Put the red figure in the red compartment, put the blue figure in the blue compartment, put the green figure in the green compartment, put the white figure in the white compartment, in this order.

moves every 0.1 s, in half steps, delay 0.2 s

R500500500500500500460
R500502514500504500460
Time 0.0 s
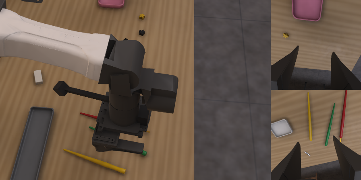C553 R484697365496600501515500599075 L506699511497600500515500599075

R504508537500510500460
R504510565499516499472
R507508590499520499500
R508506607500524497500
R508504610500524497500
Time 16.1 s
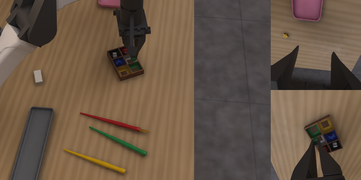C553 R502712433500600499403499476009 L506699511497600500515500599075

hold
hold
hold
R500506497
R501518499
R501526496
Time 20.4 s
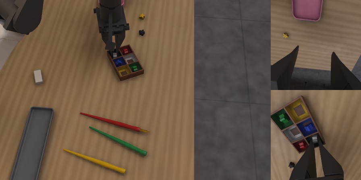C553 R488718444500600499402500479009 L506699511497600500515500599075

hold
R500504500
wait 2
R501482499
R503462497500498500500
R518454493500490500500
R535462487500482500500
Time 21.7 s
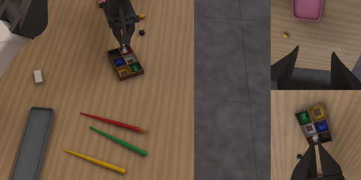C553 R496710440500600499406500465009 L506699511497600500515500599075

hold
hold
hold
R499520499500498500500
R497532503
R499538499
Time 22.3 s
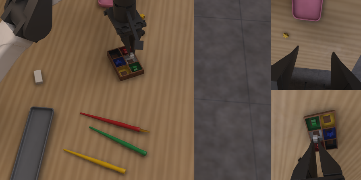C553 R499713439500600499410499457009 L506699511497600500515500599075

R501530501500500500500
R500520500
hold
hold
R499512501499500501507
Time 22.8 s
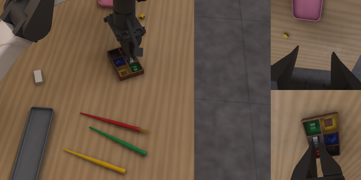C553 R499718439500600499410500456009 L506699511497600500515500599075

hold
R500510500
hold
hold
hold
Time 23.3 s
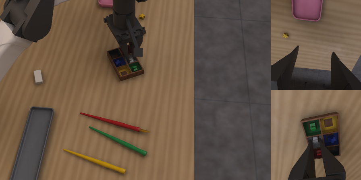C553 R499719439500600499410499457016 L506699511497600500515500599075

R500486500
R500462500
R497436503501498499500
R493422499503498497500
R481418488503500494500
R470416479
R467430479
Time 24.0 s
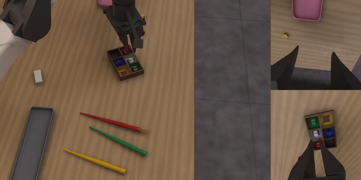C553 R498709439500600499410500456016 L506699511497600500515500599075

R470452482
R477476486
hold
hold
hold
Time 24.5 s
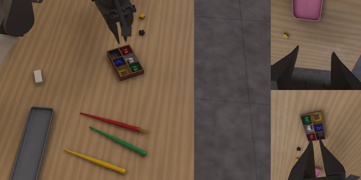C553 R493696435503600501410503456016 L506699511497600500515500599075

hold
hold
hold
hold
hold
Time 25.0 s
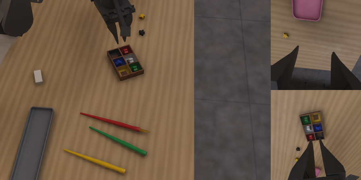C553 R492696435503600501410503456016 L506699511497600500515500599075

hold
hold
hold
hold
hold
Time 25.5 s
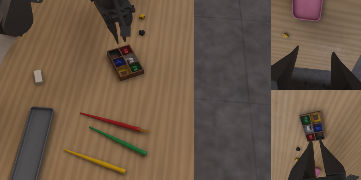C553 R492696435503600501410503456016 L506699511497600500515500599075

done
